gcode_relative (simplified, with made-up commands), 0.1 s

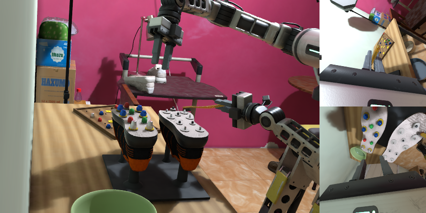R 604 -31 1136, 18 43 -88, -79 -47 -39, 40. L 357 -116 993, 45 -89 -8, -20 -1 -98, 8. Base. Camera 920 1096 1350, -27 -92 -28, -96 24 12

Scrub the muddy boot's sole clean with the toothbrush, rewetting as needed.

T2 G91 G1 X3.7 Y-0.1 Z0.8 A0.0 B0.0 C0.0 S0.0
